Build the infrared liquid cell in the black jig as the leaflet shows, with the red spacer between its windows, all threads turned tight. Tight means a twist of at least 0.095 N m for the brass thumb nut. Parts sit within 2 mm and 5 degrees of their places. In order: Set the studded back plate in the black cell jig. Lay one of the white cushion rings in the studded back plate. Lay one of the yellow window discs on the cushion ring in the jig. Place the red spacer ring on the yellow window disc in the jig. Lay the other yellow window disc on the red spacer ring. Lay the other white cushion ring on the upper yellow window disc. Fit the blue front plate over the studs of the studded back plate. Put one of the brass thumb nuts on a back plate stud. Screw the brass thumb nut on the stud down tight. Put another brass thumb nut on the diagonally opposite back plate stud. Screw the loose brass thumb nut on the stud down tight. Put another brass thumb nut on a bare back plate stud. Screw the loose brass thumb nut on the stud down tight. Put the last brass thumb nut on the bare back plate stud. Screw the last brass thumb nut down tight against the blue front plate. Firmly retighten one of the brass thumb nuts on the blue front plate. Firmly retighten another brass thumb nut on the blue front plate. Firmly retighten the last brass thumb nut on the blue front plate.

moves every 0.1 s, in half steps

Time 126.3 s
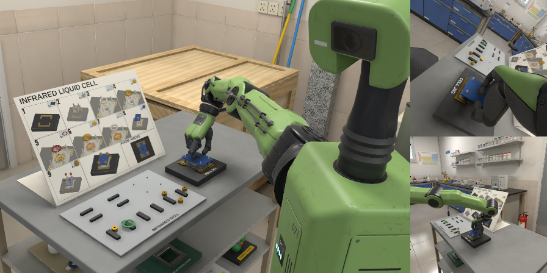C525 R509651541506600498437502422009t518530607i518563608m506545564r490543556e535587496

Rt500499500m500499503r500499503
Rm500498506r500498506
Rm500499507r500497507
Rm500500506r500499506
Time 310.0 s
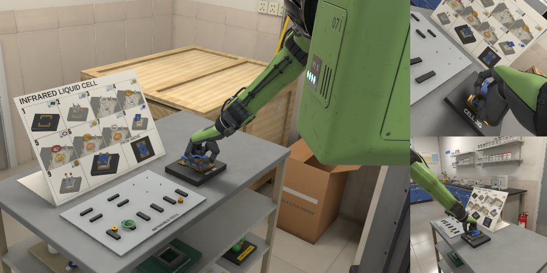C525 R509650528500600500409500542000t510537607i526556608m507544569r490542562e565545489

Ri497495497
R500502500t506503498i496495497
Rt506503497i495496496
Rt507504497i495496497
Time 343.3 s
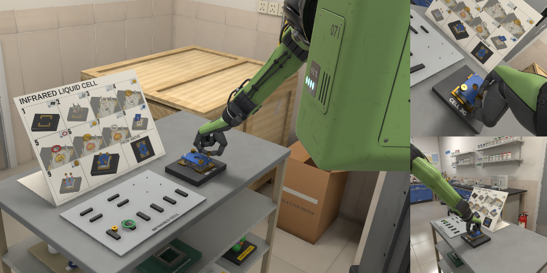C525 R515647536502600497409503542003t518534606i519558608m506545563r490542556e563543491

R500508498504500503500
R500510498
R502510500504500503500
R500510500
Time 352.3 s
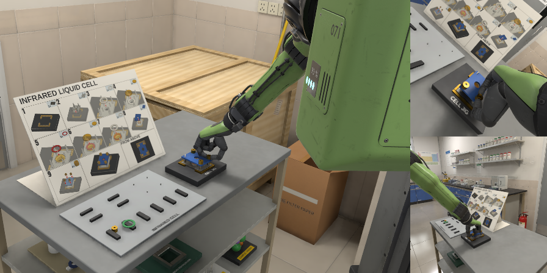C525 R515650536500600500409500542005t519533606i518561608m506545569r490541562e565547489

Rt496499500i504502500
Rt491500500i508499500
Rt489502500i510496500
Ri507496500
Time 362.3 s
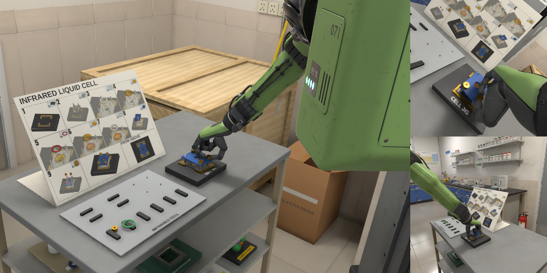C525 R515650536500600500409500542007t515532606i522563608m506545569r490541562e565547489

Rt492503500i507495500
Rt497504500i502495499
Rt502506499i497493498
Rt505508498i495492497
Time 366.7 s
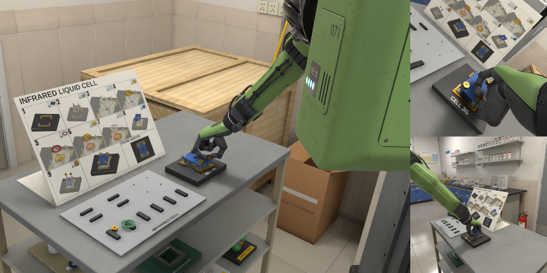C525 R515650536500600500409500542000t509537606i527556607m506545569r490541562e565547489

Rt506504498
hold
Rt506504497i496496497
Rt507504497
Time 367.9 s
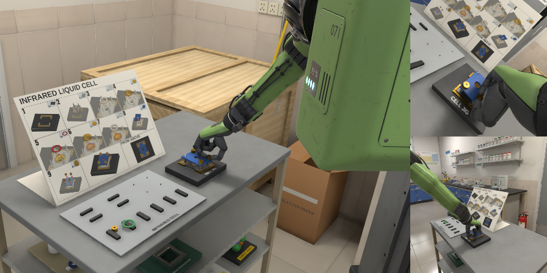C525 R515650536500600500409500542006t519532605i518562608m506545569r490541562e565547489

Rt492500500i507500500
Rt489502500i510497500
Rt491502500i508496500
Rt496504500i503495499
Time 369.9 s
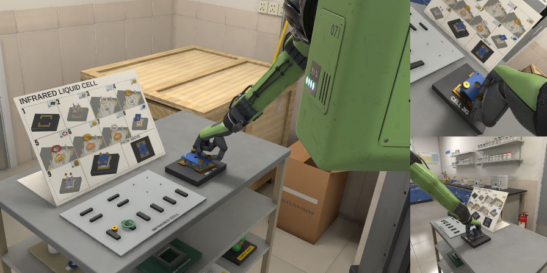C525 R515650536500600500409500542007t519532605i518563608m506545569r490541562e565547489

Rt490501500i509498500
Rt489503500i509496500
Rt493503500i505495500
Rt499505500i500494499
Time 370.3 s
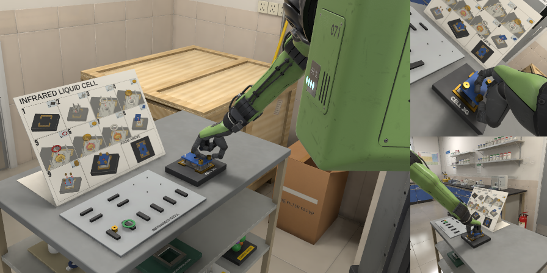C525 R515650536500600500409500542003t508534606i529559608m506545569r490541562e565547489

Rt504507499i496493498
Rt505508498i495493497
Rt505505498
Rt506504498i497496498
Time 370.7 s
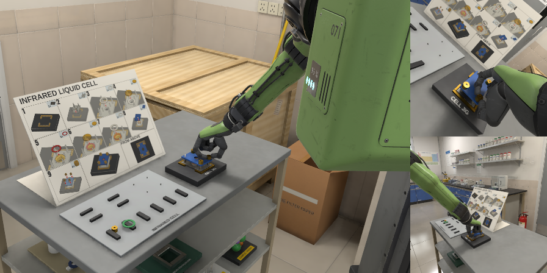C525 R515650536500600500409500542000t509537606i526556608m506545569r490541562e565547489

Ri496496498
Rt507504497i496496497
Rt507504497i496496497
Ri496495497
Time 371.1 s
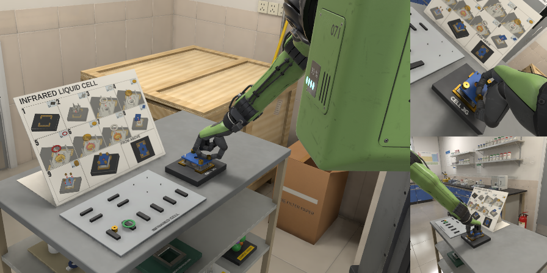C525 R515650536500600500409500542001t513535606i523558608m506545569r490541562e565547489

Rt506505497
Rt505506497
Ri499494497
Rt502499499i498502499
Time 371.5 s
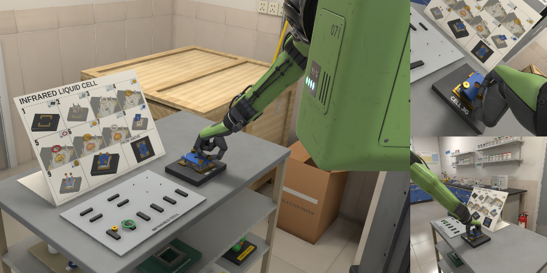C525 R515650536500600500409500542003t518534606i519558608m506545569r490541562e565547489

Rt502498499i499505499
Rt501498499
Rt497499500i504503500
Rt492500500i508499500
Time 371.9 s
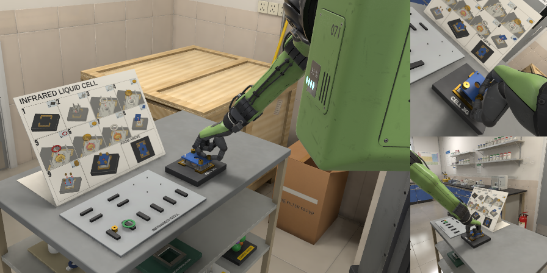C525 R515650536500600500409500542007t518532605i519563607m506545569r490541562e565547489

Rt489502500i510496500
Rt491503500i507495500
Rt497504500i502495500
Rt502506499i497493499
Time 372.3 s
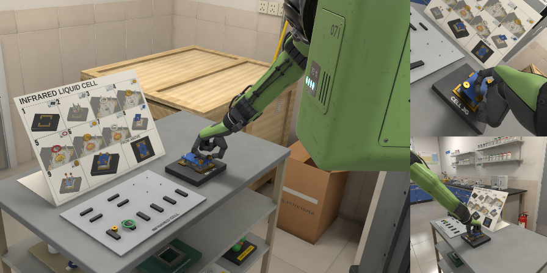C525 R515650536500600500409500542002t508534606i529558608m506545569r490541562e565547489

Rt505508499i495492498
Rt505505499
Rt505504499i497496498
Rt506504498i497496497
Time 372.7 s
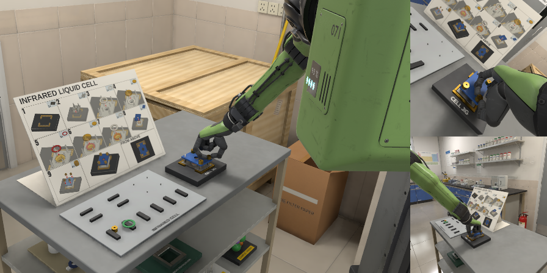C525 R515650536500600500409500542000t509537606i526556608m506545569r490541562e565547489

Rt506504498i496496497
Rt507504497i496496497
Rt507505497i495496497
Rt507505497
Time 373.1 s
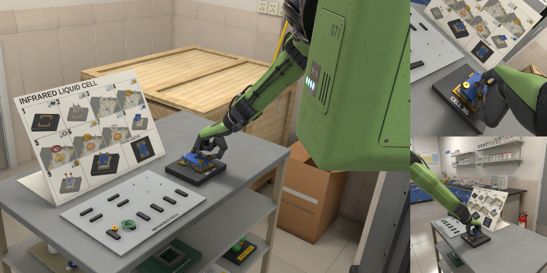C525 R515650536500600500409500542002t514535606i522558609m506545569r490541562e565547489

Ri497495497
Rt505506497
Rt502499499i498501499
Rt502498499i499504499
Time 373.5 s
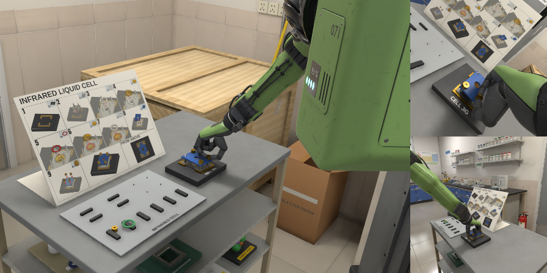C525 R515650536500600500409500542003t518534606i518559608m506545569r490541562e565547489

Rt501498499i499505500
Rt498499500i502503500
Rt493500500i506500500
Rt490501500i510497500
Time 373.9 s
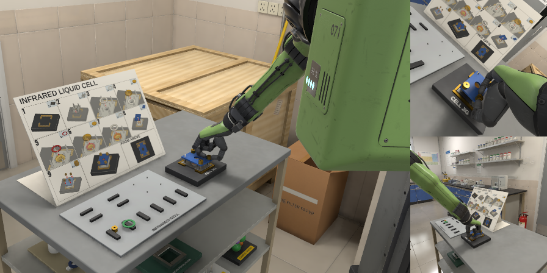C525 R515650536500600500409500542007t516532606i520563608m506545569r490541562e565547489

Rt490502500i509496500
Rt495503500i505495500
Rt500506500i499494499
Rt505508499i496492498
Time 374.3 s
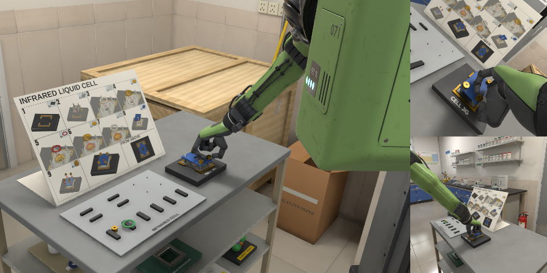C525 R515650536500600500409500542001t508535606i528557608m506545569r490541562e565547489

Rt506506499i495494498
hold
Rt505504498
Rt506504497i497496497
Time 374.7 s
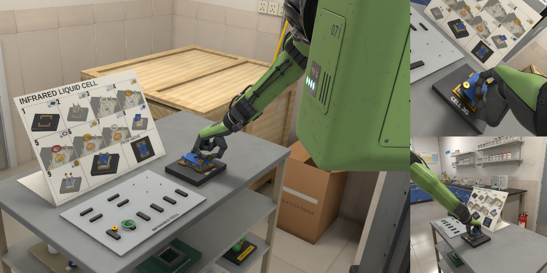C525 R515650536500600500409500542000t510536607i525556608m506545569r490541562e565547489

Rt506504497i496496497
Rt507505497i496496497
Rt507505497i496495497
Ri497495497
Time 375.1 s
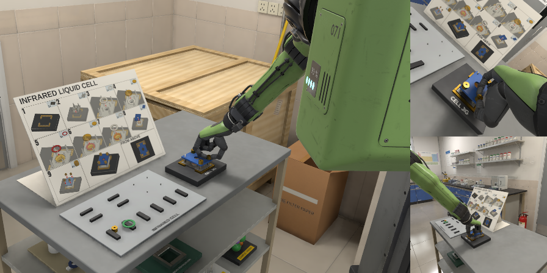C525 R515650536500600500409500542002t515535606i521558609m506545569r490541562e565547489

Rt505506497
Rt502500499i498500499
Rt502499499i499502499
Rt502498499i499505500
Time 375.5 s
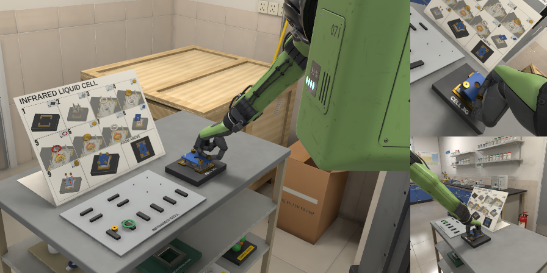C525 R515650536500600500409500542004t518533606i518560608m506545569r490541562e565547489

Rt500498499i501504500
Rt496499500i505502500
Rt491501500i509498500
Rt489502501i510496500
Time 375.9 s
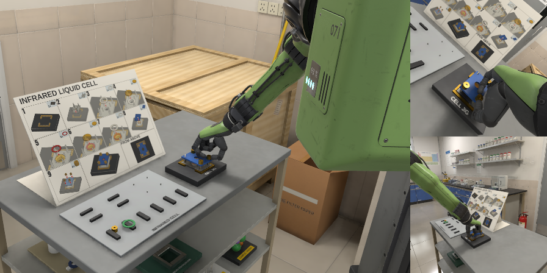C525 R515650536500600500409500542007t515532606i523563608m506545569r490541562e565547489

Rt492503500i506495500
Rt498504500i501495499
Rt503507499i496493498
Rt506508498i495492497
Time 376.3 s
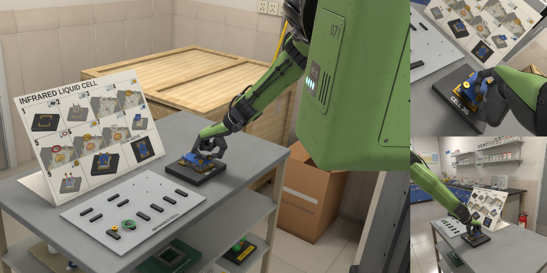C525 R515650536500600500409500542000t508536606i527556607m506545569r490541562e565547489

Rt505505498i496495498
Rt506504498
hold
Rt506504497i496496497
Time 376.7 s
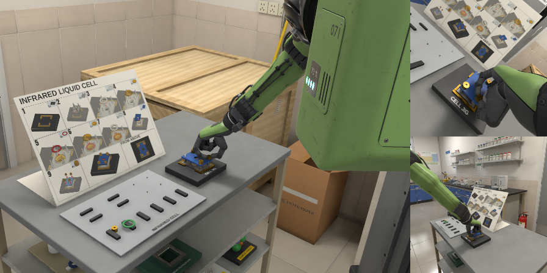C525 R515650536500600500409500542000t511536606i526556608m506545569r490541562e565547489

Rt507505497i496496497
Rt507505497i495496497
Rt506505497
Rt505506497i497495497
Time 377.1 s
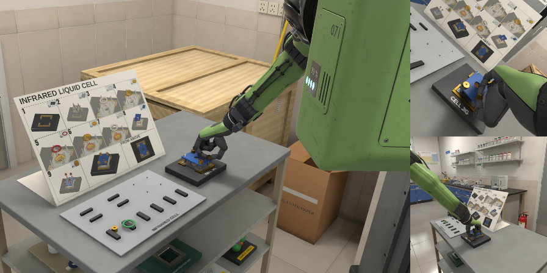C525 R515650536500600500409500542002t516534606i520559608m506545569r490541562e565547489

Rt505506497
Rt503499500i499501500
Rt502498499i499504500
Ri500505500
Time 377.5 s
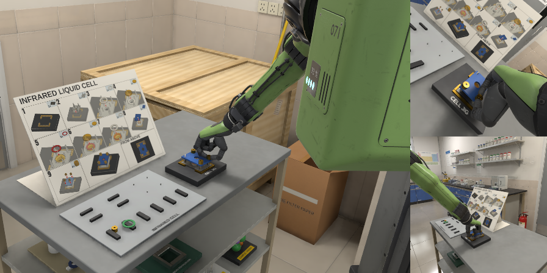C525 R515650536500600500409500542004t519533606i518560608m506545569r490541562e565547489

Rt497499499i503503500
Rt492500500i507500500
Rt489501500i510497500
Rt490502500i508496500
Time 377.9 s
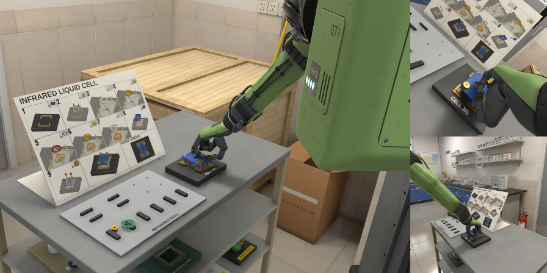C525 R515650536500600500409500542006t512532606i525562608m506545569r490541562e565547489

Rt495504500i503495499
Rt501506499i498493498
Rt505508499i495492498
Rt506506499i496494498
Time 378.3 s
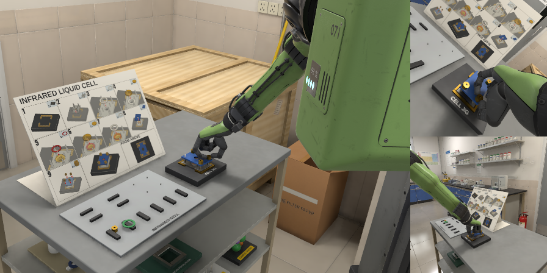C525 R515650536500600500409500542000t509537605i527556607m506545569r490541562e565547489

hold
Rt506504498i497496497
Rt506504497i496496497
Rt507504497i496496497
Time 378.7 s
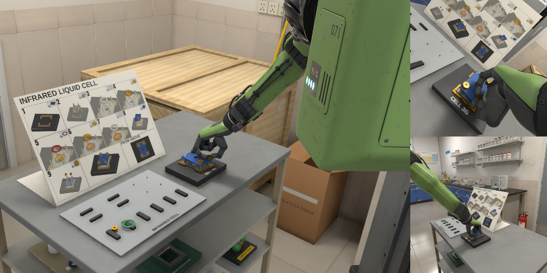C525 R515650536500600500409500542000t511536606i525557608m506545569r490541562e565547489

Rt507504497i496496497
Rt507505497i496495497
Rt507505497
hold
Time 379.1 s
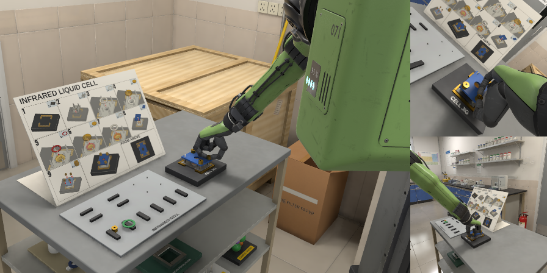C525 R515650536500600500409500542002t516534606i520559608m506545569r490541562e565547489

Rt503499500i499500500
Rt502499499i499503499
Rt501498499i499505500
Rt499498499i501504500
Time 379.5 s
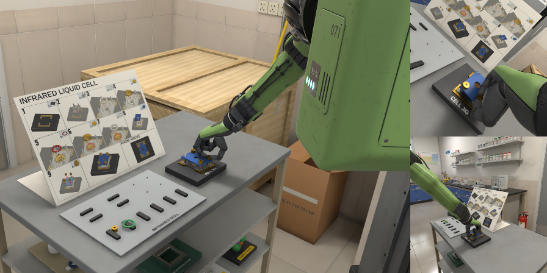C525 R515650536500600500409500542005t519533606i518561608m506545569r490541562e565547489

Rt494499500i505501500
R500500500t490501500i509498500
Rt489502500i509496500
Rt493503500i505495500
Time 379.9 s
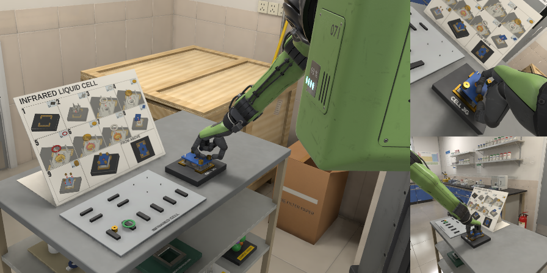C525 R515650536500600500409500542005t510533605i527561608m506545569r490541562e565547489

Rt499505500i500494499
Rt504507499i496492498
Rt506508498i496493497
Rt506505499i497495498
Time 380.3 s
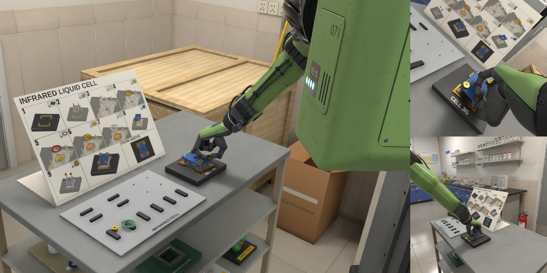C525 R515650536500600500409500542000t509537606i527556608m506545569r490541562e565547489

Ri497496498
Rt506504498i496496497
Rt507504497i496496497
Rt507504497i496496497
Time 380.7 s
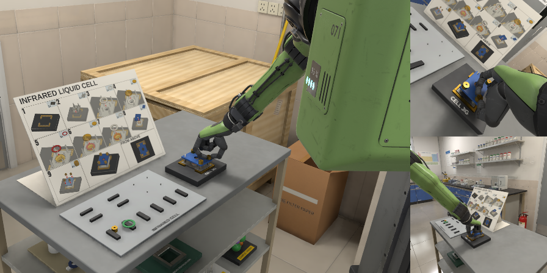C525 R515650536500600500409500542000t512536607i525557608m506545569r490541562e565547489

Rt507505497i496495497
Rt506505497i496495497
Rt506506497
hold
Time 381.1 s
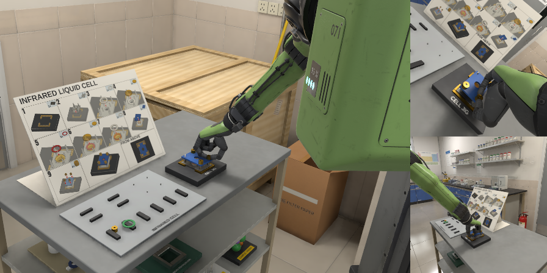C525 R515650536500600500409500542002t517534606i519559608m506545569r490541562e565547489

Rt502499499i498502499
Rt502498499i499505499
Rt500498499i500505500
Rt496499499i504502500
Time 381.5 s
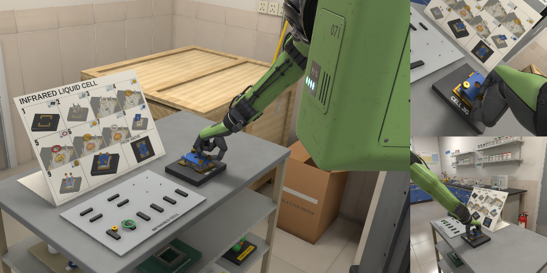C525 R515650536500600500409500542006t519532605i518563607m506545569r490541562e565547489

Rt492500500i508499500
Rt489502500i510496500
Rt492503501i507496500
Rt497504500i502495500
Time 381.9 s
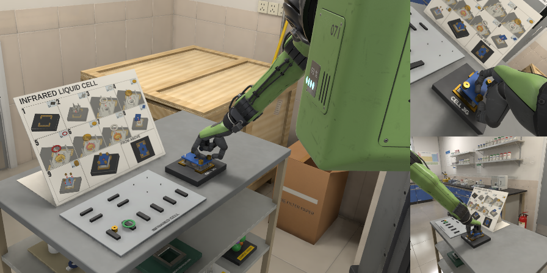C525 R515650536500600500409500542004t508533605i528560608m506545569r490541562e565547489

Rt502506499i497493498
Rt505508498i495492497
Rt505505499i496494498
Rt505504499
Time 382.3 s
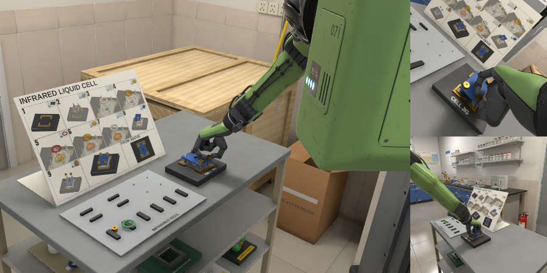C525 R515650536500600500409500542000t509537606i527556608m506545569r490541562e565547489

Rt506504498i496496498
Rt506504497i496496497
Rt507504497i496496497
Rt507505497i496496497
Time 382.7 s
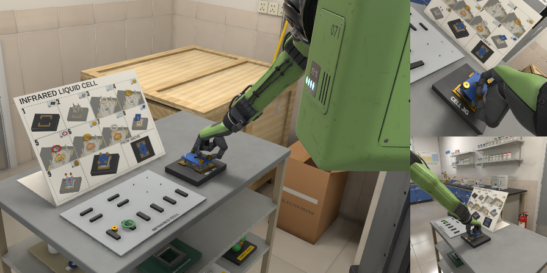C525 R515650536500600500409500542001t512535606i524557608m506545569r490541562e565547489

Rt507505497i496495497
hold
Rt505506497
Rt502499500i499500500
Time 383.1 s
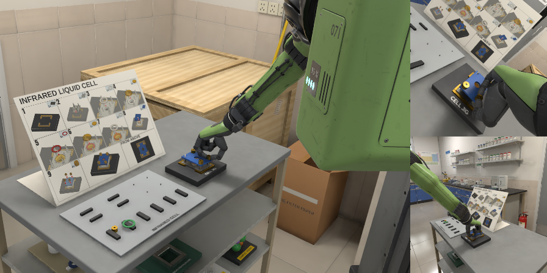C525 R515650536500600500409500542002t517534606i519559608m506545569r490541562e565547489

Rt502498499i499504499
Rt501498499i499505499
Rt498499499i502503499
Rt493500500i506501500
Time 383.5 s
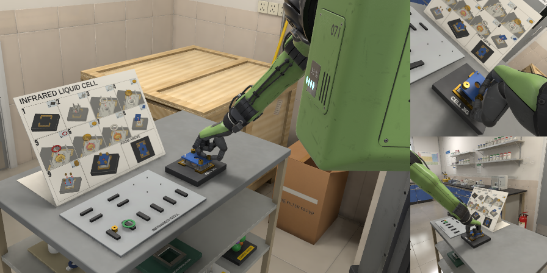C525 R515650536500600500409500542007t519532605i518563607m506545569r490541562e565547489

Rt490501500i510497500
Rt490502500
Rt495503500i504495500
Rt500505499i499494499
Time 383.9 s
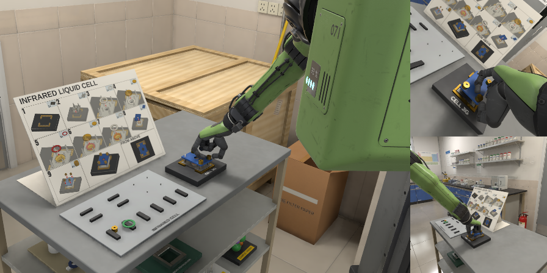C525 R515650536500600500409500542003t508534605i528560607m506545569r490541562e565547489

Rt504508499i496492499
Rt506506499i496493498
hold
Rt506504498i497496497
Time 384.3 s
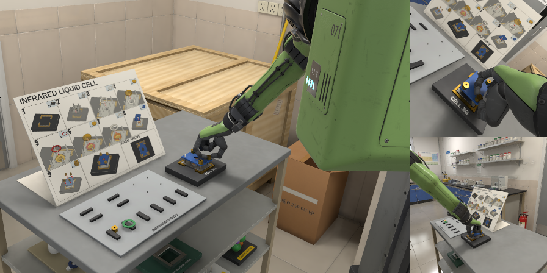C525 R515650536500600500409500542000t510537606i527556608m506545569r490541562e565547489

Rt506504498i496496497
Rt506504498i495496497
Rt507504497
Rt507505497i496495497
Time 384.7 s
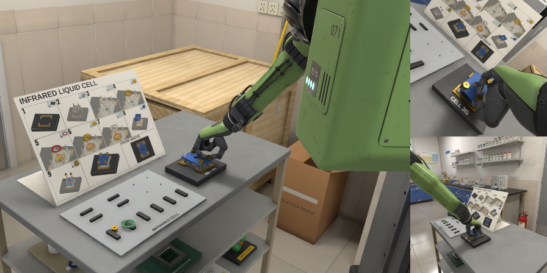C525 R515650536500600500409500542001t513535606i523558608m506545569r490541562e565547489

Ri497495497
Rt505506497
Rt503500500i498500500
Rt503499499i499502499
